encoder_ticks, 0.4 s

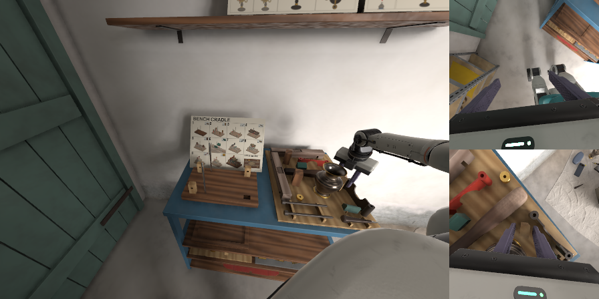R joints 107 96 -129 61 -91 64 57, 254 -787 72, 0 -20 -98, -100 -2 0, 44. L joints 121 60 -87 129 -59 103 -107, 299 230 348, 0 0 -100, 0 -100 0, 128. Torso joints 356. Base. Head -33 35. Camera 144 -48 602, 69 -45 -58, -54 -84 0
3265,3143,586,2741,1012,2771,2691,44,3421,2736,1061,3513,1379,3220,826,128,356,0,0,2048,1672,2449

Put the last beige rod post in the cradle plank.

3264,3143,587,2742,1010,2771,2693,0,3421,2736,1061,3513,1379,3220,826,128,356,0,0,2048,1673,2449
